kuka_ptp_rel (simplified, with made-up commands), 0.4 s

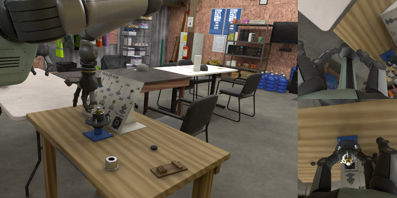R joints 106 20 -115 121 -66 4 116, 401 -62 139, -1 1 -100, 29 96 0, 3, tips 0 -12 144, 23 78 145, 0 9 146, -23 77 145. L joints 133 55 -134 119 -73 17 -98, 453 321 235, -1 0 -100, 41 -91 0, 47, tips 0 33 145, 23 -102 129, 0 -32 147, -23 -102 129. Torso joints 655. Base. Camera -287 -749 459, 84 48 -27, 51 -86 6

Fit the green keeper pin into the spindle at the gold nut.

R: PTP_REL {A1 0.34, A2 0.37, A3 -0.06, A4 -0.83, A5 -0.12, A6 0.25, A7 -1.64}
R: GRIP(0.0)
L: GRIP(48.0)
